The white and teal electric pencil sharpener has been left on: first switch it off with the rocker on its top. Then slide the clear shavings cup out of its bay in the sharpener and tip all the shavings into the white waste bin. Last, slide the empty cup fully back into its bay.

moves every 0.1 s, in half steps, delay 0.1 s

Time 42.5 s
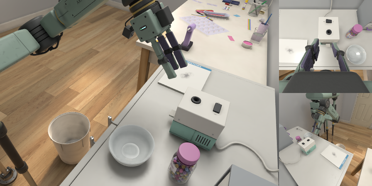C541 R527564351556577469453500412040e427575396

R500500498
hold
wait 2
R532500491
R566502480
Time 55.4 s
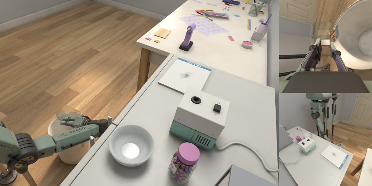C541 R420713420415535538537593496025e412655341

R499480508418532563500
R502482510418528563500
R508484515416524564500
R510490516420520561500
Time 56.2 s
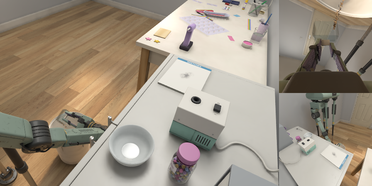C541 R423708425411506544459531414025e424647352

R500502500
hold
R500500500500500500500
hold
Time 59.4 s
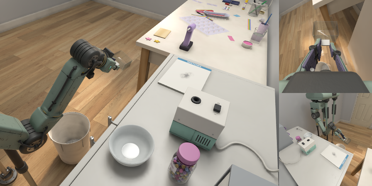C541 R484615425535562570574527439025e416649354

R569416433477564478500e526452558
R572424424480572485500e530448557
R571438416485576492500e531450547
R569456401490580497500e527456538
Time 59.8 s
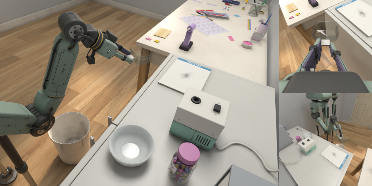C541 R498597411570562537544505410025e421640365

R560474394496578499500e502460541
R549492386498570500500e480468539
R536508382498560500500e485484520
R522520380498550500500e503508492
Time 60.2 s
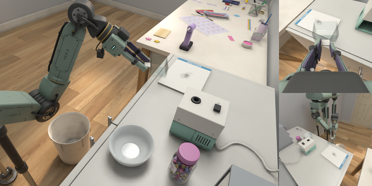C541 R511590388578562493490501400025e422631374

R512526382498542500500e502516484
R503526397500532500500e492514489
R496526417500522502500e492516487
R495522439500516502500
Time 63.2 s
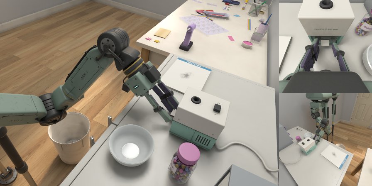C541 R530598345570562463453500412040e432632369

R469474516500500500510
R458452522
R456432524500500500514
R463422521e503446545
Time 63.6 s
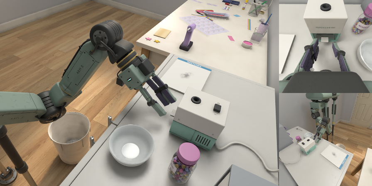C541 R524592348570562463453500412046e431630371

R474428514e494438552
R485446508e492446543
R493468503e496468524
R498488502
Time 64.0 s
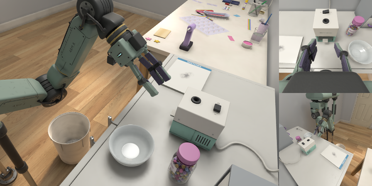C541 R518578352570562464453501412055e430618381

hold
hold
hold
hold
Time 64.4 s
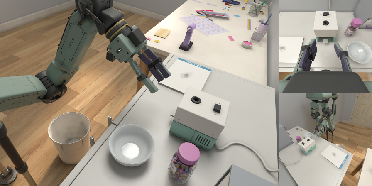C541 R518576352570562463453500412055e430617382

hold
hold
hold
hold
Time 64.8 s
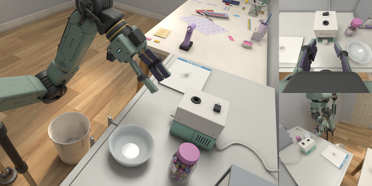C541 R518576352570562463453500412055e430617382

hold
hold
hold
hold
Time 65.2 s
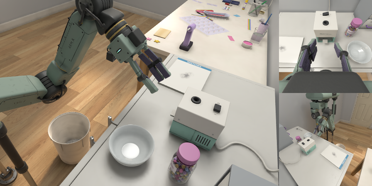C541 R518576352570562463453500412055e430617382

done
